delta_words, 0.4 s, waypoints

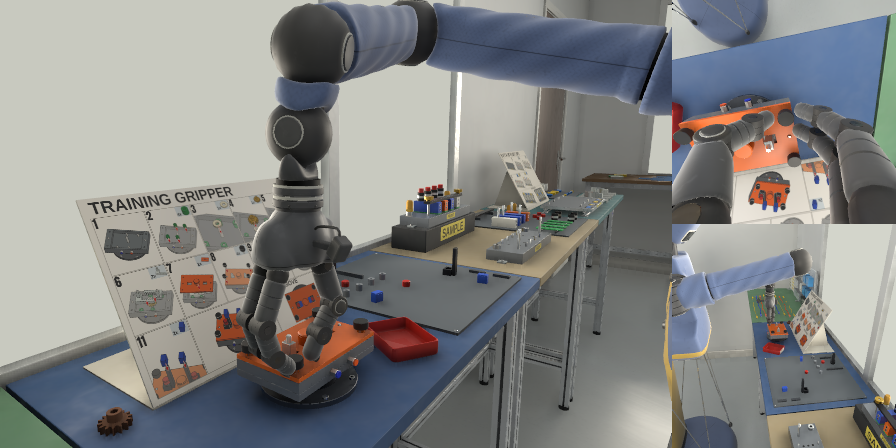R -52 259 529, -4 100 -3, -78 -5 -63, 25, tips 0 -25 177, 15 23 178, -15 23 178. Base. Camera 342, 0 19 98, 100 1 0

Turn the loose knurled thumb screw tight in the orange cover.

R left 2 away 1 ccw 45 open 1t500500500i500500500m500500500 B500500500
